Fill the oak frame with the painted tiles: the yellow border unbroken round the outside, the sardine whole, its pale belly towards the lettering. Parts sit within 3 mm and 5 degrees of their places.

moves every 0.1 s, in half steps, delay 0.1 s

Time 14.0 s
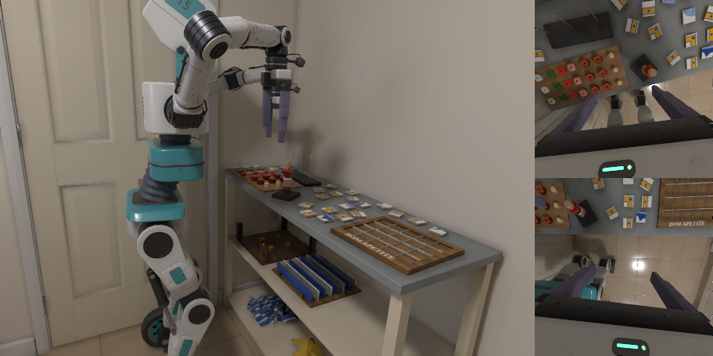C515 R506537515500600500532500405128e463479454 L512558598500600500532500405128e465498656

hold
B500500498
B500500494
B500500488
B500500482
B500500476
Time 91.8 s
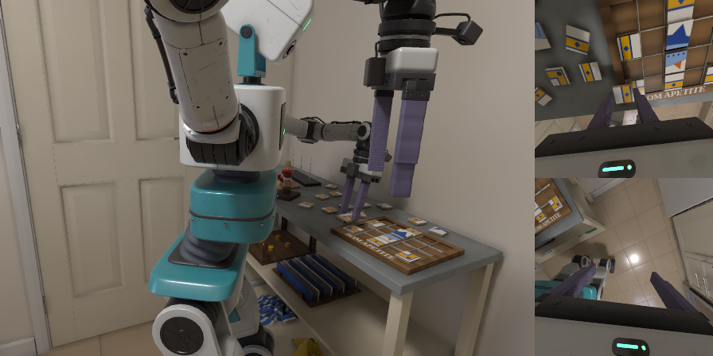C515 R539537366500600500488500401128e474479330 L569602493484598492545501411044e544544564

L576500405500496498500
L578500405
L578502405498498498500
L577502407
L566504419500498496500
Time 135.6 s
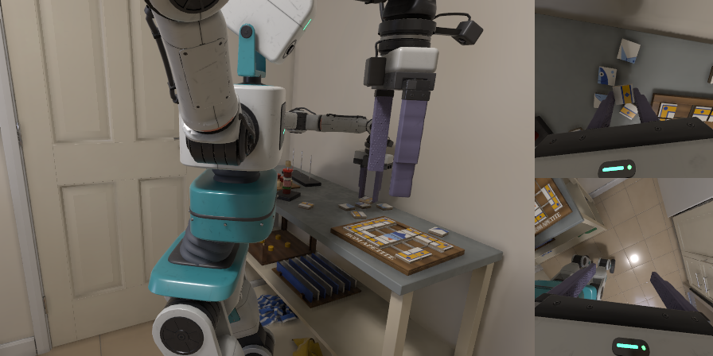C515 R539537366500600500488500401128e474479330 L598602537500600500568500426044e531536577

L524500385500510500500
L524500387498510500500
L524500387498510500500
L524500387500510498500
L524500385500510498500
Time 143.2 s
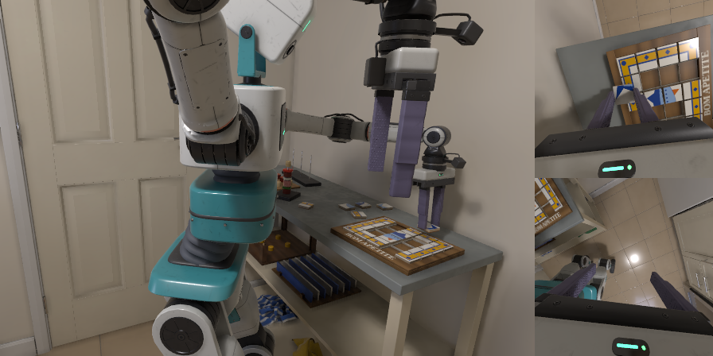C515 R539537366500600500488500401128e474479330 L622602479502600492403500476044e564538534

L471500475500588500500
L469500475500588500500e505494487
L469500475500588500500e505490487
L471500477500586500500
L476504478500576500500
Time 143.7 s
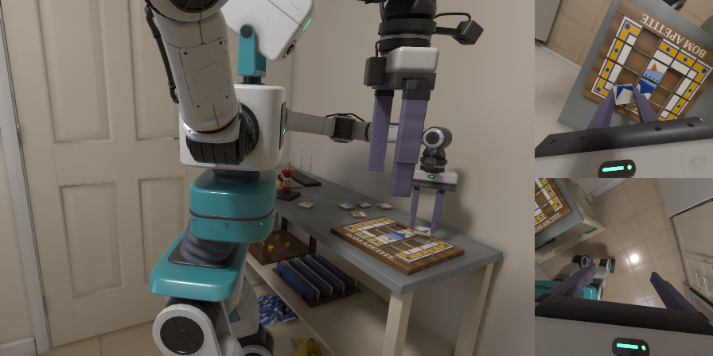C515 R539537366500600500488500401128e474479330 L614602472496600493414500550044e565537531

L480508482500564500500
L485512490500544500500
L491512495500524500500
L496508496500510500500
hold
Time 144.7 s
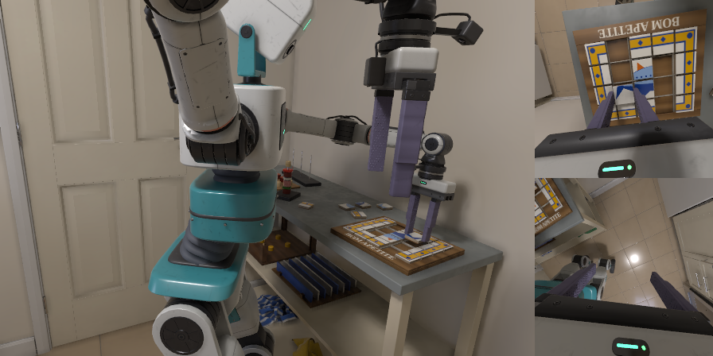C515 R539537366500600500488500401128e474479330 L609606468493600496451500587044e565538528

L500510500500500500510
hold
L500502500
hold
L500498500
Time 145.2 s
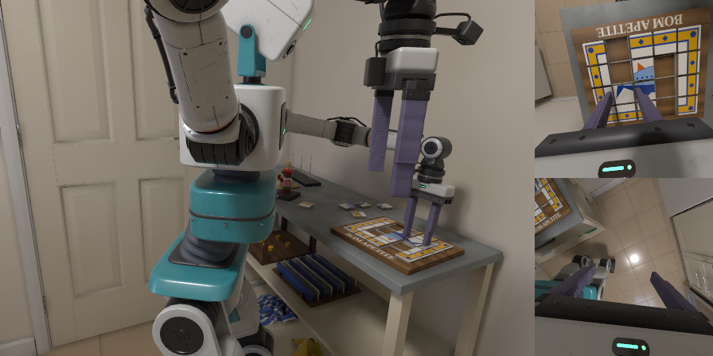C515 R539537366500600500488500401128e474479330 L609608468492600496451500587054e565540528

L500484500
L500472504
L497472528
L492480559500502500500
L490490592502502498500e476488579
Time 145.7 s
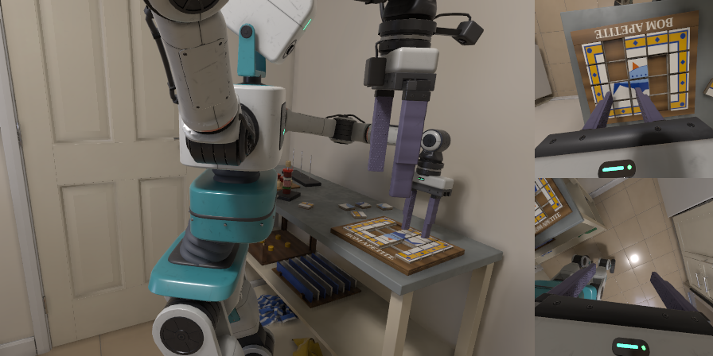C515 R539537366500600500488500401128e474479330 L608602475493600496452500588054e564537534

L488498612502502498500e466488592
L487500622502504498500
L485500622502504498500
L487500622502502498500
L487500622502502498500
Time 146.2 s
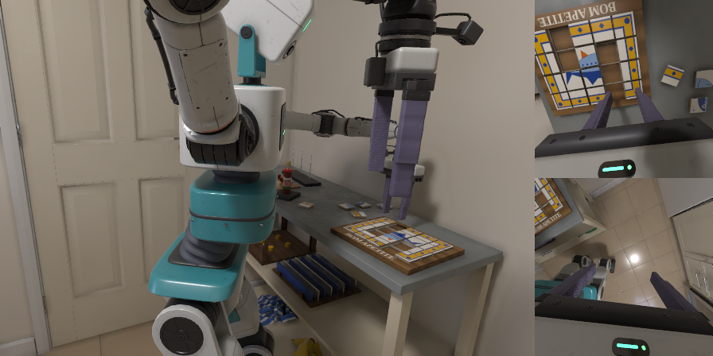C515 R539537366500600500488500401128e474479330 L604602504496600497454500589054e554536555

L487500620502504498500
L487500620502504498500
L485500622504502498500e439486553
L487504620504502498500e442486544
L488516600502502498500e453490533
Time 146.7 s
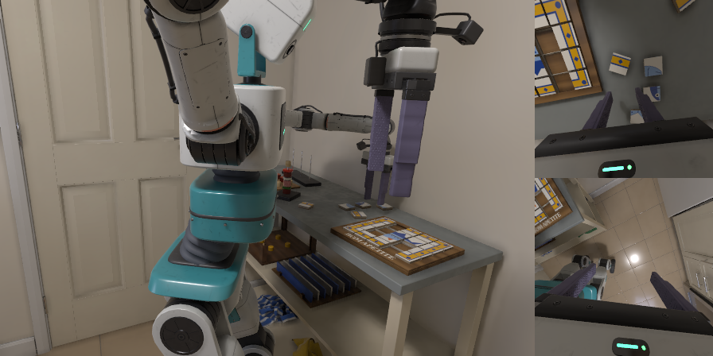C515 R539537366500600500488500401128e474479330 L600602538499600499456500590054e536534573

L490528577502502498500
L495524551
L497518530
hold
L500502502
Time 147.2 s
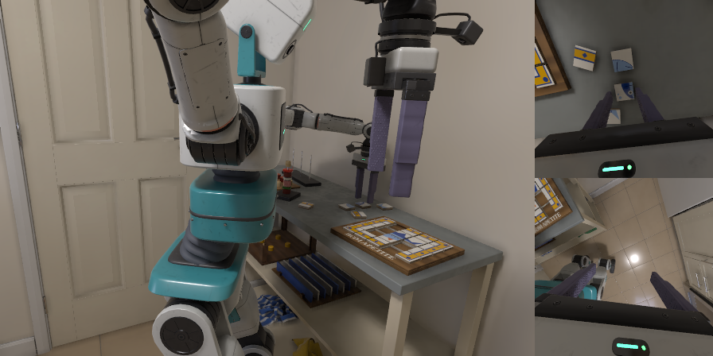C515 R539537366500600500488500401128e474479330 L598607555500600500457500590054e527533579

hold
hold
L500512500
L500522500
L500520500
L500514500500502500486
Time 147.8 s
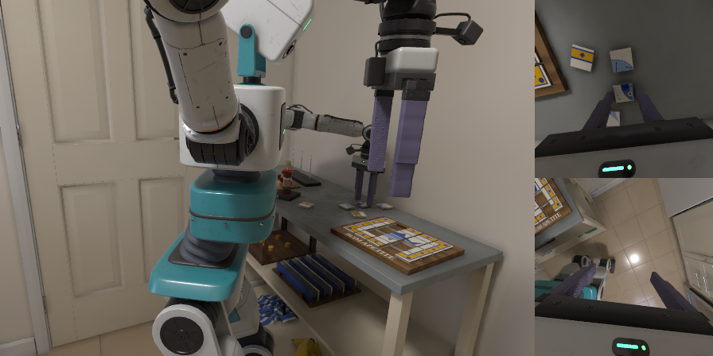C515 R539537366500600500488500401128e474479330 L598610554500600500457500590054e527533579

L500508500
hold
hold
hold
hold
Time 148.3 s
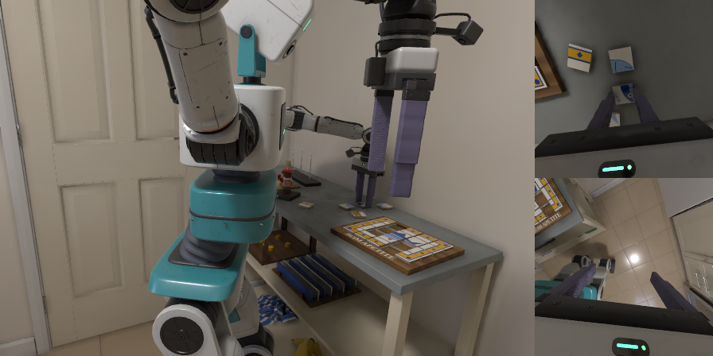C515 R539537366500600500488500401128e474479330 L598612554500600500458500591044e528534579

L500498500
L500486500500498500494
L500470496500496500500
L500460478500486500500
L497458456500470500500
L498470426500448500500
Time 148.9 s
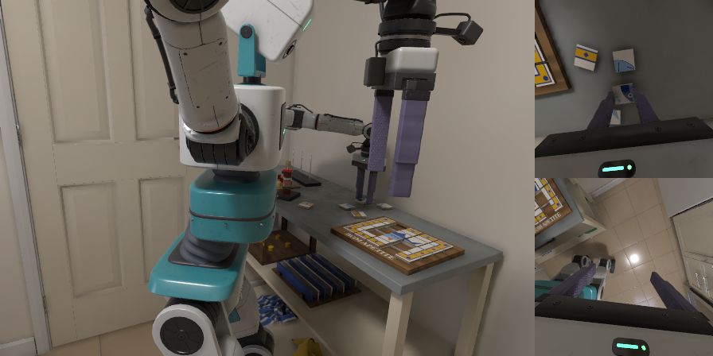C515 R539537366500600500488500401128e474479330 L598606552500600500453500588044e528533579

L498486404500428500500
L497494392500420502500
L496498390498420502500e550506462
L496500390498420500500e548504461
L496500390500418500500
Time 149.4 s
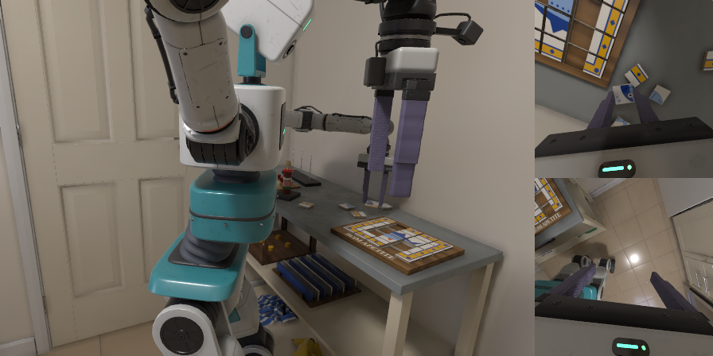C515 R539537366500600500488500401128e474479330 L597602526500600500409500542044e538534572

L496502390500418500500
L497502394500420500500
L498506408498430500500
L498512426498444500500
L499514450498462500500
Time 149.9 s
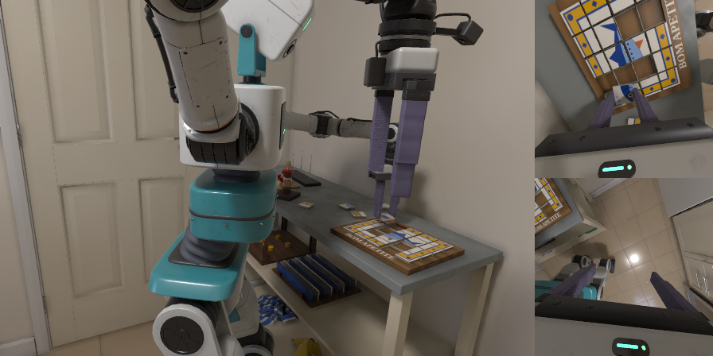C515 R539537366500600500488500401128e474479330 L597602497500600500405500470044e552538557

L499510472500480500500e510500485
L499506490500492500500
hold
hold
hold
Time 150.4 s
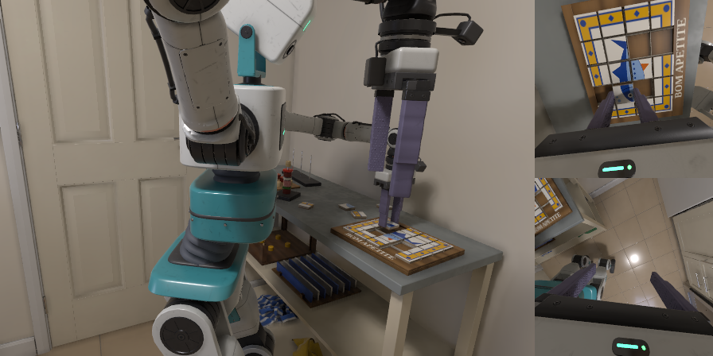C515 R539537366500600500488500401128e474479330 L597605490500600500412500452044e555539552

hold
hold
L500512500
L500522502
L500520502
L500514500500498500510
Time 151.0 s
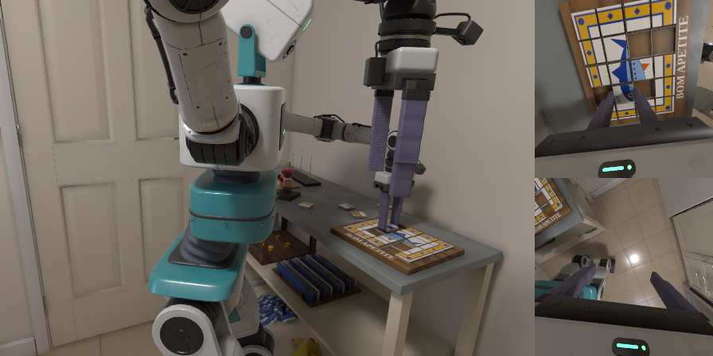C515 R539537366500600500488500401128e474479330 L597608490499600500412500452044e555540552

L500508500
hold
hold
hold
hold
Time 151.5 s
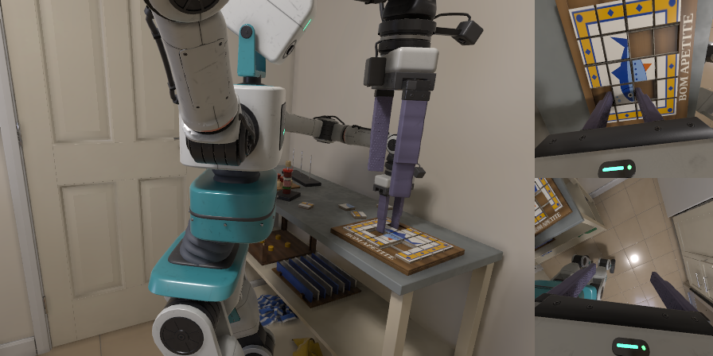C515 R539537366500600500488500401128e474479330 L597609490499600500413499451054e555541552

L500498500
L500486500
L498472504
L493466525500502500500
L486470554
L477482587500502500500
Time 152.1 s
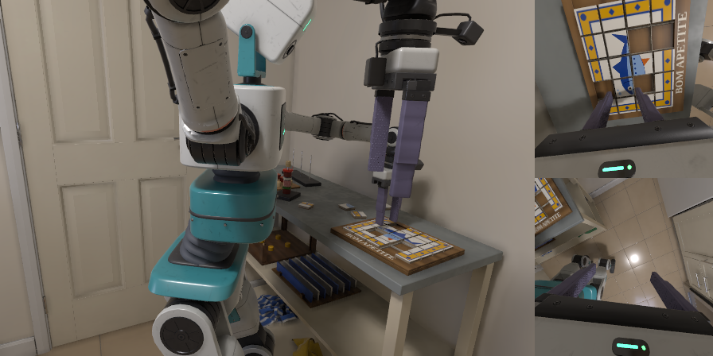C515 R539537366500600500488500401128e474479330 L596603494500600500412500452054e554539554

L470494612500502500500
L466500620500502500500
L466500620500504500500
L466500620
L468502618502502502500
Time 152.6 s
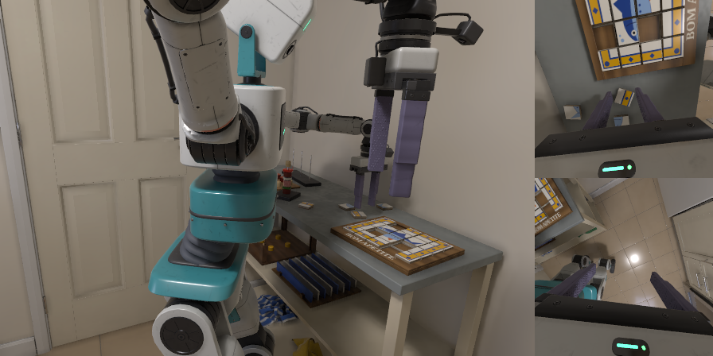C515 R539537366500600500488500401128e474479330 L586602529500600499411500454054e529534578

L473516601
L478528579500502500500
L487526552
L493518529
L497508510
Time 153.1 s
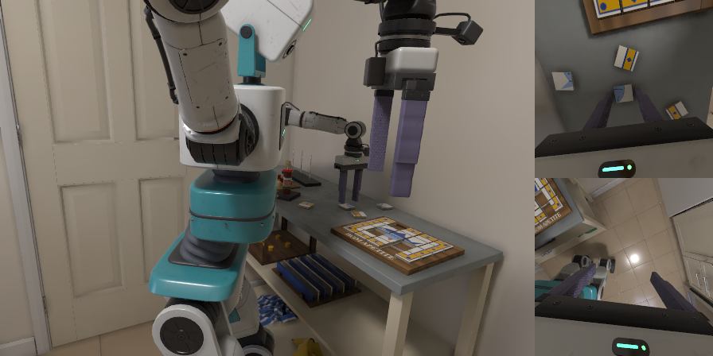C515 R539537366500600500488500401128e474479330 L580607548500600499410500456054e515531584

hold
L500500500
hold
L500502500
L500510500
L500520500500502500500
L502520500
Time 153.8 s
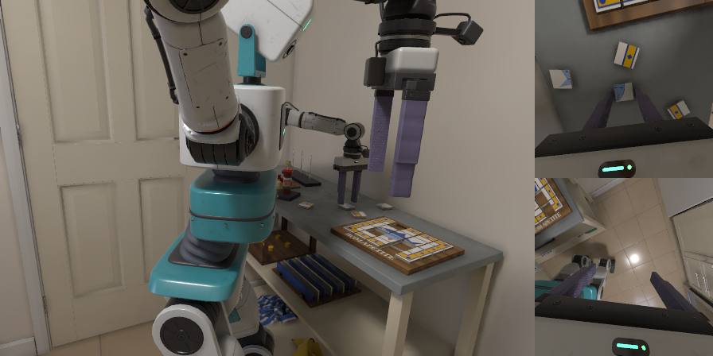C515 R539537366500600500488500401128e474479330 L580609548500600500410500456054e515531584

L502516500
hold
hold
L500500500500500500486
hold
hold
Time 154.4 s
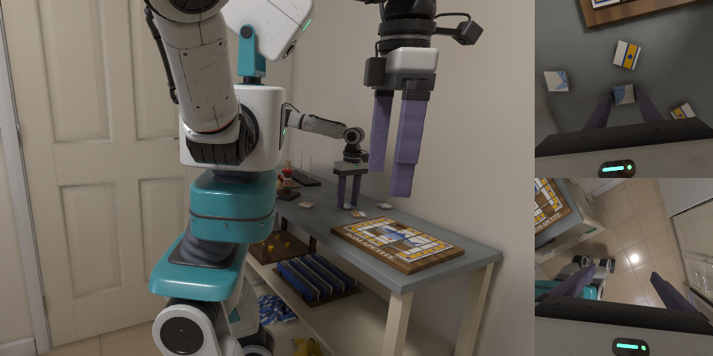C515 R539537366500600500488500401128e474479330 L580612548500600500410500456054e515532584

hold
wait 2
L500498500500500500494
L500486500
L500470496
L502460480
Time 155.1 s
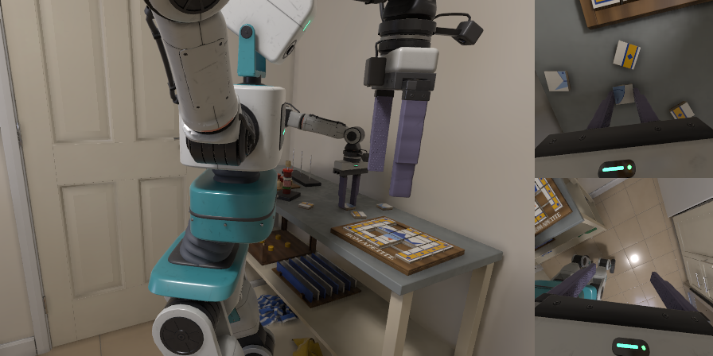C515 R539537366500600500488500401128e474479330 L580611548500600500410500456044e515532584

L504458457500498500500e525494491
L504472425
L508486403500498500500
L509494392500498502500
L508498390500498500500
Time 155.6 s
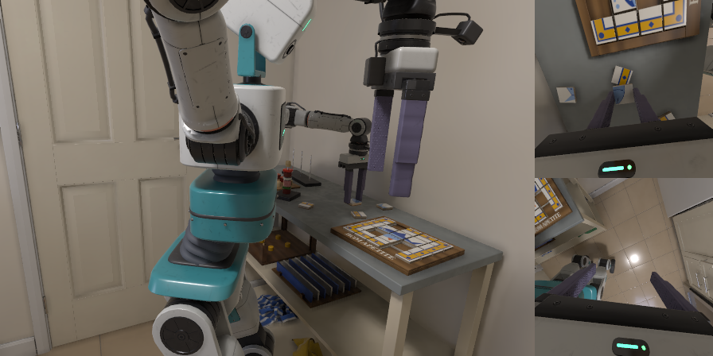C515 R539537366500600500488500401128e474479330 L582602532500600500411500455044e524532581

L508500390500498500500
L508500390498496500500e572510442
L508500390
L509500394
L508506409500498500500
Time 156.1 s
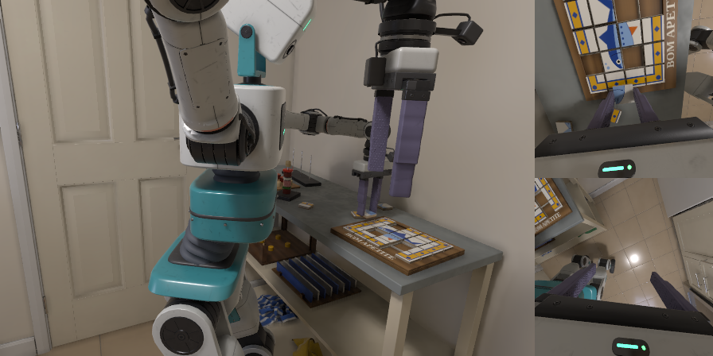C515 R539537366500600500488500401128e474479330 L585602499500600500412500453044e549537561

L506512427
L503514451498498498500
L501512474
L501506488
hold
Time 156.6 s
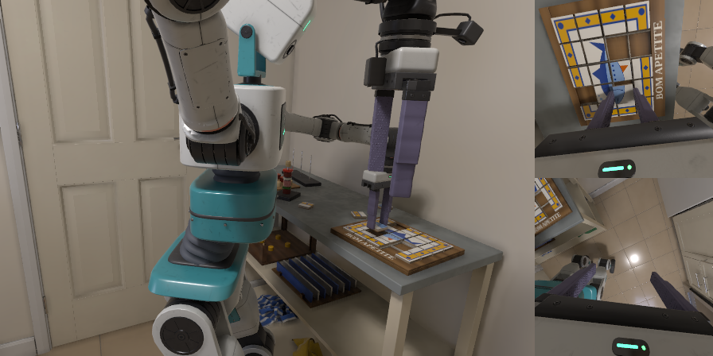C515 R539537366500600500488500401128e474479330 L586605484500600500413500451044e555540552

hold
hold
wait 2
L500500502
hold
hold
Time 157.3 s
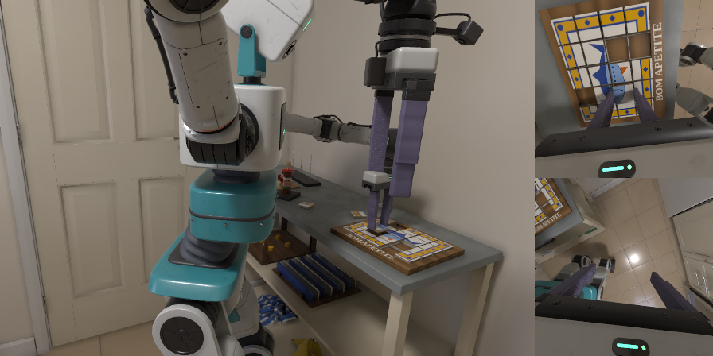C515 R539537366500600500488500401128e474479330 L586605484500600500413500451044e555540552

hold
L500508500
L498516500
L498516500
L500510500500500500510
hold
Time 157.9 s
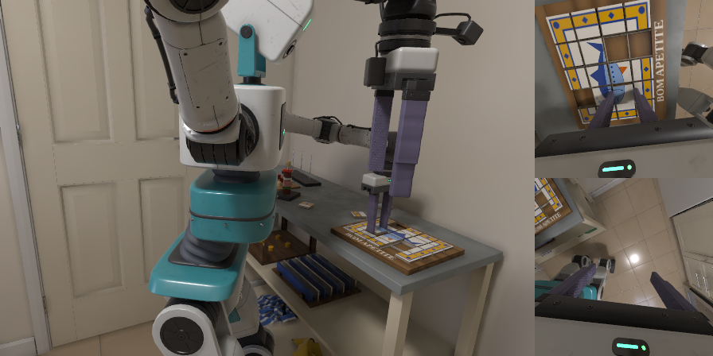C515 R539537366500600500488500401128e474479330 L586608484500600500413500451044e555541552

L500502500
hold
L500498500
L500486500
L500472504500502500500
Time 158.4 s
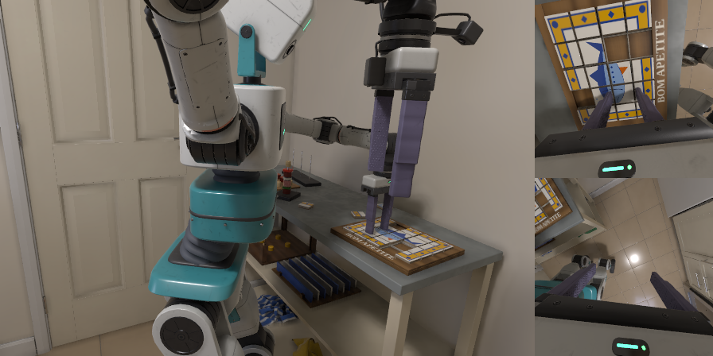C515 R539537366500600500488500401128e474479330 L586608484500600500413500451054e555542552

L501472526500510500500
L500478554500518500500
L499488587500528500500
L499496609500534500500
L500500617500538500500e433476571
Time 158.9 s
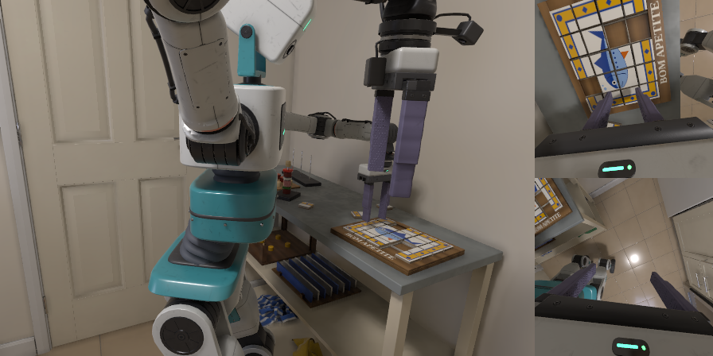C515 R539537366500600500488500401128e474479330 L586602499500600500406500467054e545537566

L500502615502538500500
L498516597502532502500
L500528574500524502500
L501526550500516500500
L501516530502508498500
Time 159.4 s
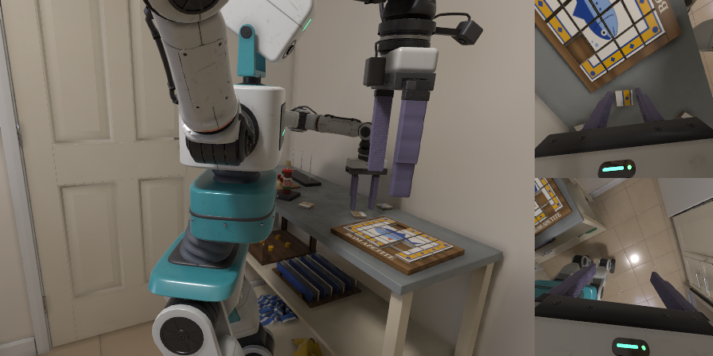C515 R539537366500600500488500401128e474479330 L585606525499600499400499496054e530534577

L499508512502504500500
hold
hold
hold
L500510498
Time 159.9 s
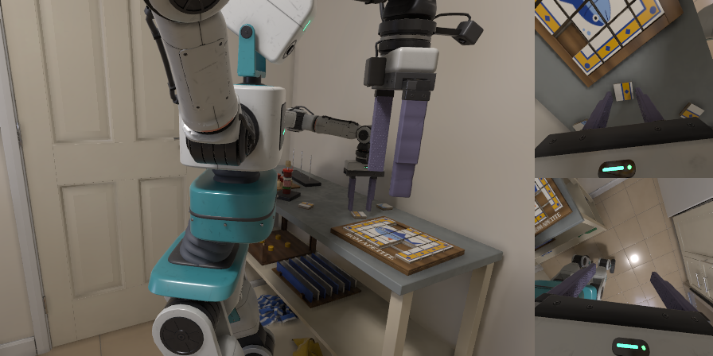C515 R539537366500600500488500401128e474479330 L585608528500600500400500499054e530535578

L500520498
L500522500
L500516500500500500486
hold
L500502500
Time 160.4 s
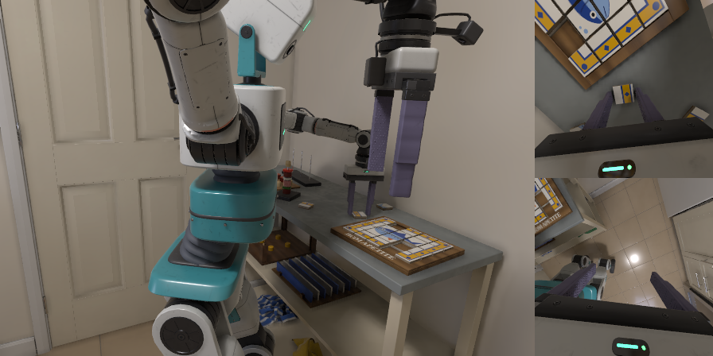C515 R539537366500600500488500401128e474479330 L585612527500600500400500499054e530536577

hold
L500498500
L500486500
L500470496500498500494
L500458478500496500500
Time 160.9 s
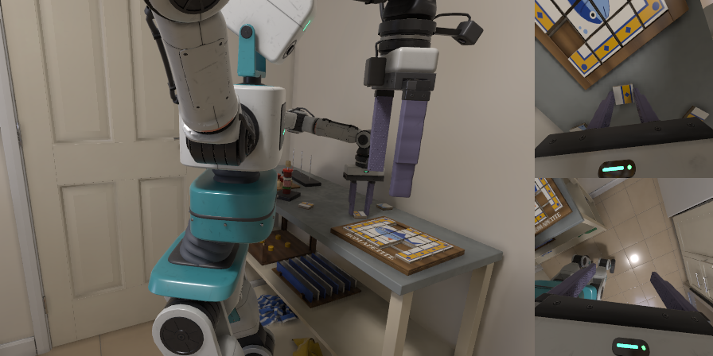C515 R539537366500600500488500401128e474479330 L585611527500600500400500499044e530536577

L501456452500492500500
L501470417500484500500
L503488393500478500500
L503496381500476500500e575508432
L501498377500476500500
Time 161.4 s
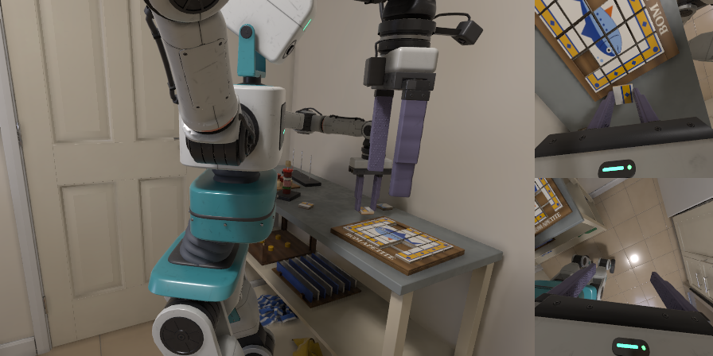C515 R539537366500600500488500401128e474479330 L586602510500600500401500487044e540536570

L501500379500476500500
L501502379498476500500
L503500379498476498500
L502500383498476498500
L501506397498480500500e533504414
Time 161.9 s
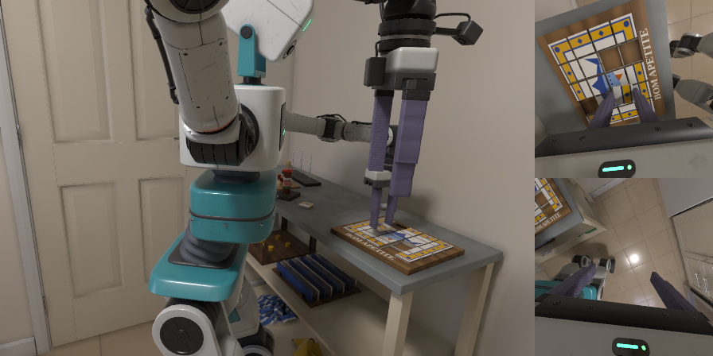C515 R539537366500600500488500401128e474479330 L587602476500600501407500464044e559539545

L501510417498484500500
L500512448500490498500
L501514472500494498500
L501508488
hold
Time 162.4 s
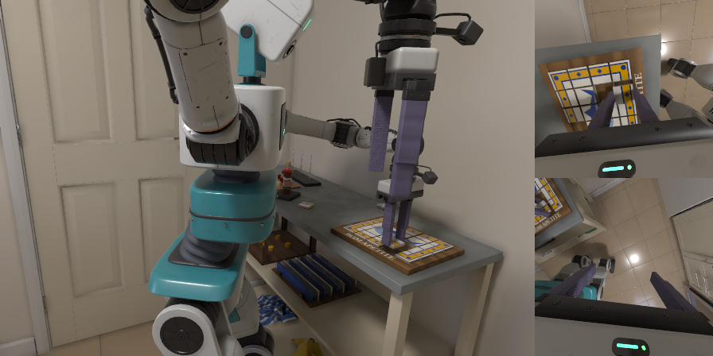C515 R539537366500600500488500401128e474479330 L587605457500600501412500452044e565541528

hold
hold
L500512500
L502522500
L502520500
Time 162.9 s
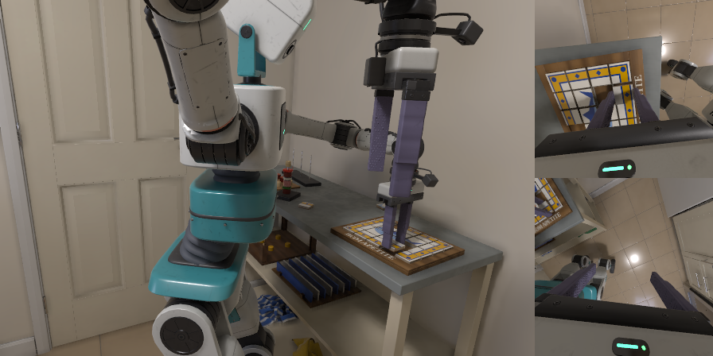C515 R539537366500600500488500401128e474479330 L587607456500600500413500452044e565542528

L500514502500500500510
hold
L500502500
hold
hold
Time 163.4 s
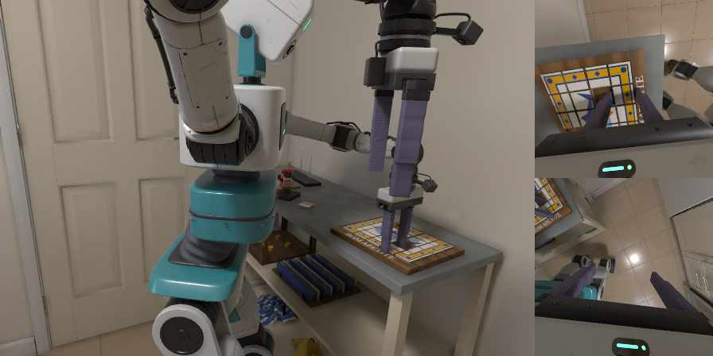C515 R539537366500600500488500401128e474479330 L587609456500600500413500452054e565543528

hold
L500498500
L500486500
L498472504
L489466525500496500500
L475468551500492500500
L460482583500490500500
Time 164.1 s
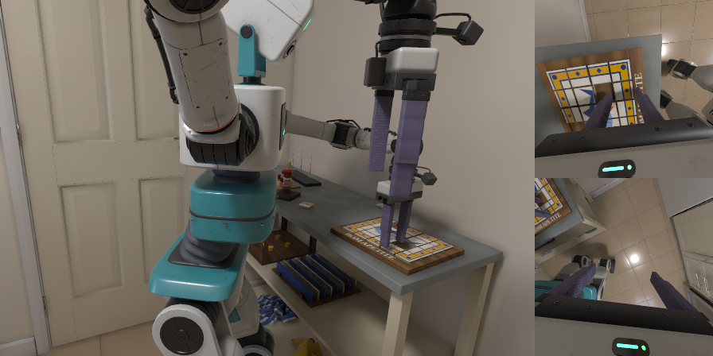C515 R539537366500600500488500401128e474479330 L586604458500600500413500451054e564541530

L451496606500486500500e459496603
L446500614500484502500e445490610
L444500615500484502500
L444502615502484502500
L444502617502484502500
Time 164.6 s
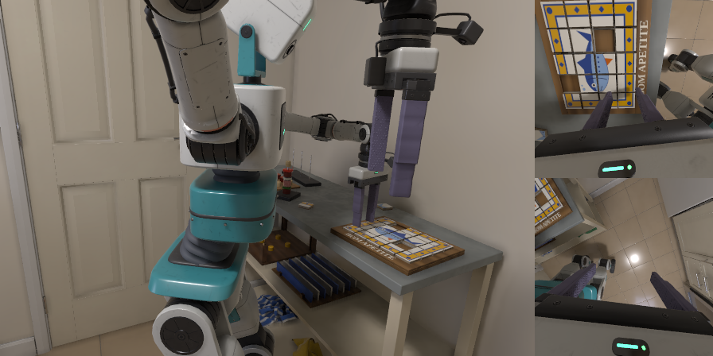C515 R539537366500600500488500401128e474479330 L573602486501600500420501439054e551539558

L446500616500484502500
L444500617500484502500
L444502615500486502500
L446500614502486502500
L446500614502484502500
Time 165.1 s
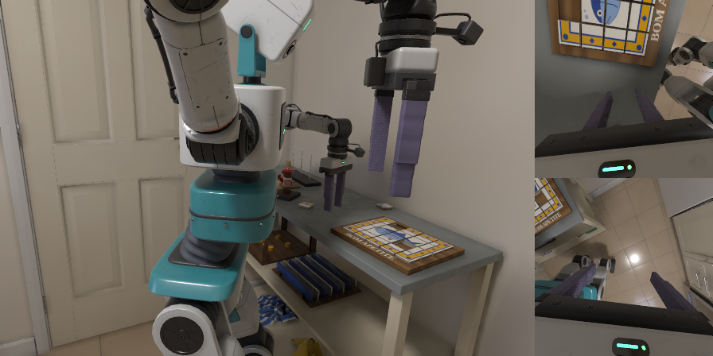C515 R539537366500600500488500401128e474479330 L557602518501600499430500428054e518532583

L448502612500484502500
L456516597500486500500e382458504
L466528576502490500500e419474497
L477524551502494500500
L487516530502496500500
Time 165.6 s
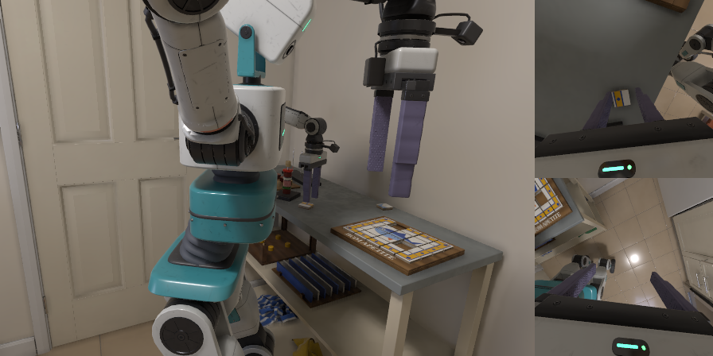C515 R539537366500600500488500401128e474479330 L543605545500600500440500420054e484519588

L493508513
hold
hold
L500512498
L500522498
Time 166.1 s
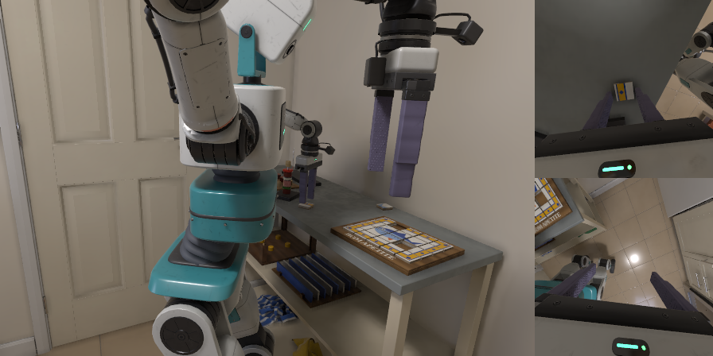C515 R539537366500600500488500401128e474479330 L542607549500600500442501419054e480518587

L500520498
L500514498500498500486
L500508500
hold
hold
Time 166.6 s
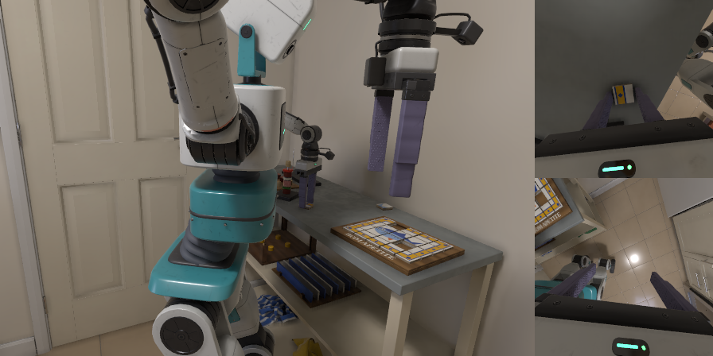C515 R539537366500600500488500401128e474479330 L541612549500600500442501418054e483518588

hold
hold
L500496500498500500494
L500484500
L504472498
L519460486502504500500
